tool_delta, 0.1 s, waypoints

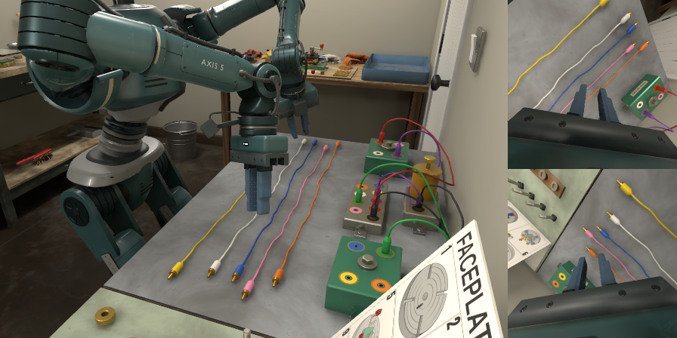R 6 351 579, 0 94 -34, -54 28 79, 22. L 120 364 979, 22 94 26, 93 -28 25, 22. Base. Camera 484, 0 44 90, 100 0 0

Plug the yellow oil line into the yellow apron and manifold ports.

R550551516505537458500 L579498526494538542500 B500500500
